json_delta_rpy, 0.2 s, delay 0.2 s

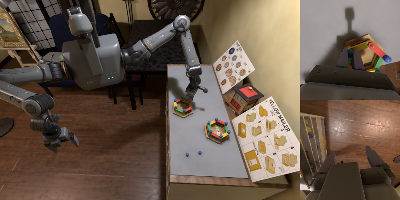R 463 -222 277, 0 0 -100, 0 -100 0, 94. L 230 597 78, 0 0 -100, 65 -76 0, 18. Base. Camera 937 105 1011, -65 16 -75, 29 96 -4

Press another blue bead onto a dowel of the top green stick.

{"left": {"position": {"x": 0.0, "y": -0.2, "z": 1.6}, "grip": 0.36}}
